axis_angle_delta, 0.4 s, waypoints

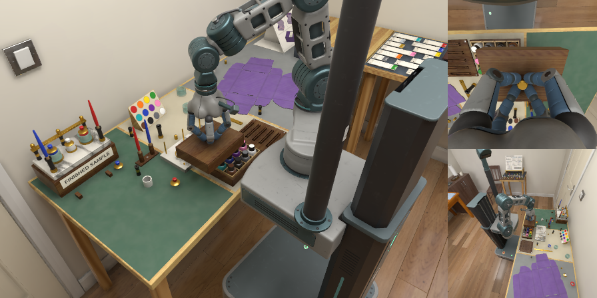R 322 129 942, 0 0 -100, 66 75 0, 15, tips 0 -17 156, 17 0 157, 0 18 157, -17 0 157. Base. Camera -266 662 1595, 53 -53 -67, -73 -68 -3

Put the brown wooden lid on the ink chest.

position: -0.7 -8.1 -2.8; rotation: -0.02 0.23 0.97 1.0; gripper: 0.1; thumb: 0.0 2.1 -1.3; index: -3.2 0.0 -2.2; middle: 0.0 -3.2 -2.3; ring: 3.3 0.0 -2.3
base: 0.0 0.0 0.0
